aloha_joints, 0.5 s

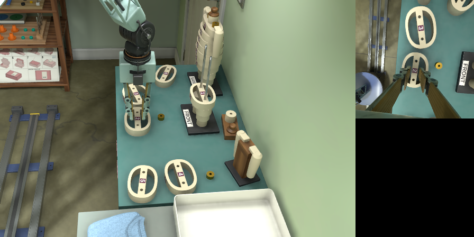R joints 0 48 101 0 31 -49, 823 6 58, 0 0 -100, 76 -65 0, 31. Torso joints 152. Base. Camera 86 -809 1010, 57 48 -66, 68 -73 7
[-0.008, 0.844, 1.764, -0.003, 0.535, -0.859, 0.17, 0.152, 0.000, 0.000, 0.000]

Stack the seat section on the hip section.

[-0.008, 0.872, 1.766, -0.003, 0.504, -0.859, 0.17, 0.152, 0.000, 0.000, 0.000]
